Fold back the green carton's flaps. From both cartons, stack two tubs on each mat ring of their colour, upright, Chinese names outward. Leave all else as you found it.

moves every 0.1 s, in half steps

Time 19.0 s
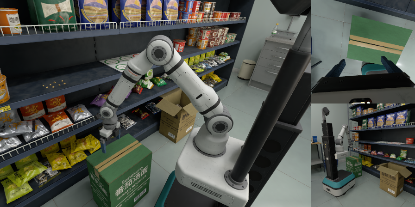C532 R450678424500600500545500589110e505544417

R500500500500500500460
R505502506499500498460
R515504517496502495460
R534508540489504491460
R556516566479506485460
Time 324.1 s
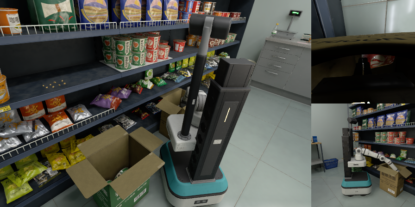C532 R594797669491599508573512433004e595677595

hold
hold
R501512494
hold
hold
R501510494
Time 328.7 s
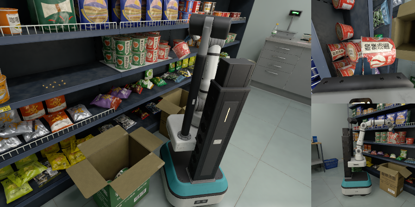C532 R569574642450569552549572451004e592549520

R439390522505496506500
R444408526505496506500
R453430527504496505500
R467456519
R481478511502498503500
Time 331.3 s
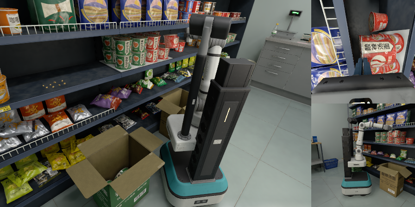C532 R555567645428514568510599490004e591548513

R508516494514502512500
R492510506509506509500
R470506520505512504500
R456502527502518503500
R446500534501522502500
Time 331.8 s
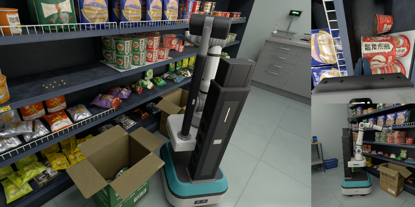C532 R551569648434504575503600498003e590548513

R446498534501526502500
R443498534501526502500
R445500530501526502500
R453506524501520502500
R462510515504514502500
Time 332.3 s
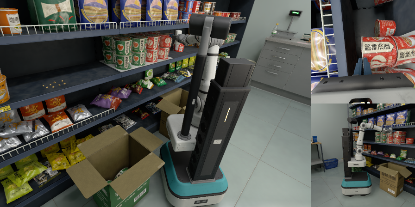C532 R537570656452502588501600498003e586549516

R477512509504508502500
R488510504504504502500
hold
R498504501
R498504501500500500500
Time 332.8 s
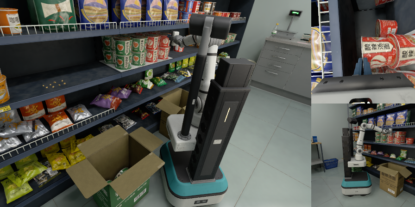C532 R534571657456498590499600502003e585549518

hold
hold
R500500500500500500500
hold
hold
hold
R500500500
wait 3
R500500500500500500519
hold
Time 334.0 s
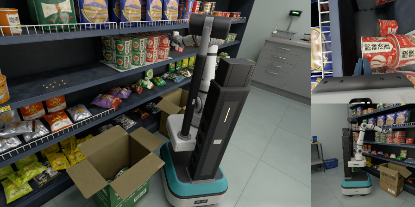C532 R534571657456498590499600502005e585549518

hold
hold
hold
R502500496
R506500488503500500500
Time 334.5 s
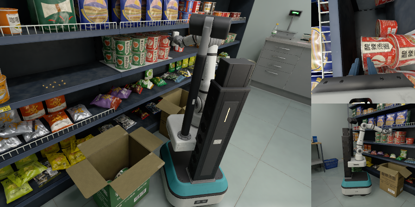C532 R534571657456498590499600502022e585549518

R512498486506494501500
R519494489507486502500
R524494502505474504500
R525494514504460502500
R526500526500450500500
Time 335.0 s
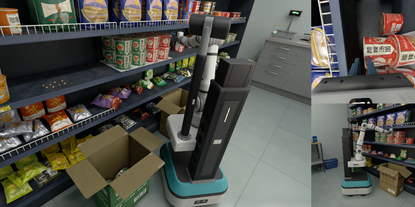C532 R540570657437493578496600506022e587550521

R528502529500444500500
R522504526499450498500
R509506523499464498500
R493502515500480500500
R487500512
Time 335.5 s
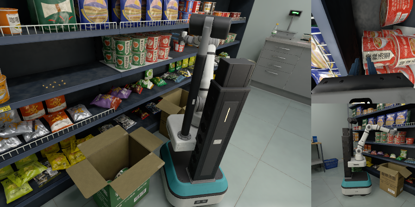C532 R542571662416494554496600503022e591556539

R485498511
R488498507500500500478
R494500505
hold
hold
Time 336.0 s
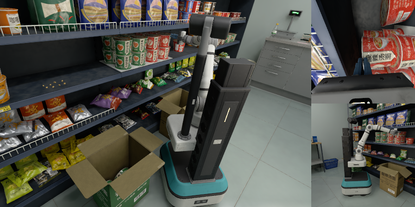C532 R540571664416494554496600503004e590557541

hold
hold
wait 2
R500500497500504500500
R499498496500510500500
R495496489501520502500
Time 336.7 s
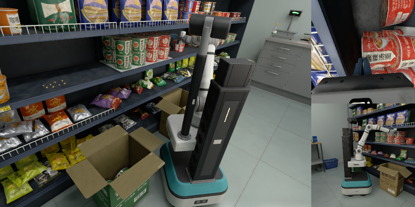C532 R540571663418495558496600503004e590556540

R491496484501528502500
R487498482500536500500
R485498483500538500500
R483500483500538500500
R484500485500534500500
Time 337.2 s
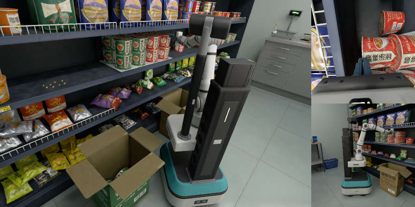C532 R537571659441494581497600505004e587551525

R486502488500526500500
R492502493499516498500
R498502497
R499500498500502500500
hold
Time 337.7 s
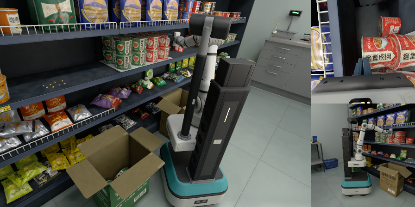C532 R535571658450494587497600505004e585550520

hold
R500500500500500500512
hold
hold
hold
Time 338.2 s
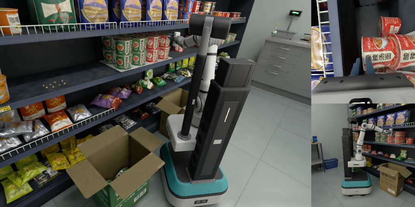C532 R535571658450494587497600505016e585550520

R500500500
R502502496499500498500
R506502491497500500500
R516500474497500500500
R527502456497500500540
R544500435499500498540
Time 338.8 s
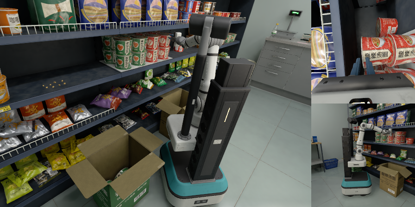C532 R538572653450496587498600503016e587549515

R559498425499500498540
R573498420500500500540
R578498421500500500540
R581500424500500500540
R574500429500500500540
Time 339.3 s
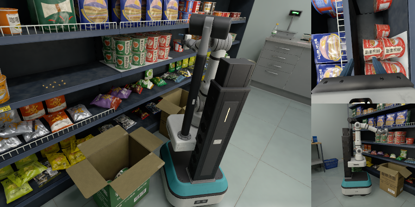C532 R556571632450496587498600503060e591547493

R556502447500500500540
R534500468500500500540
R515500487499500498532
hold
hold
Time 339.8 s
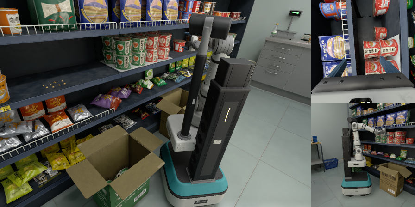C532 R565572624450497587499600503105e590548484

hold
R500500500
hold
hold
hold
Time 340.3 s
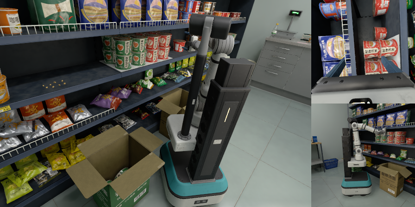C532 R565572624450497587499600503110e590548484

hold
hold
hold
hold
hold
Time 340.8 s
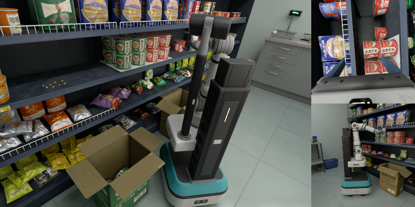C532 R565572624450497587499600503110e590548484

done
